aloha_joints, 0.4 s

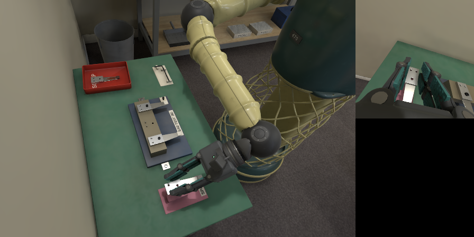R joints 81 -8 89 84 23 88 90, 788 382 86, 85 5 -53, 6 -100 0, 28. Torso joints 638. Camera 891 523 605, -26 -52 -81, -95 30 11
[1.411, -0.143, 1.547, 1.458, 0.402, 1.539, 1.570, 0.25, 0.638]

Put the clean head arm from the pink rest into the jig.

[1.444, 0.031, 1.577, 1.653, 0.434, 1.571, 1.552, 0.00, 0.638]
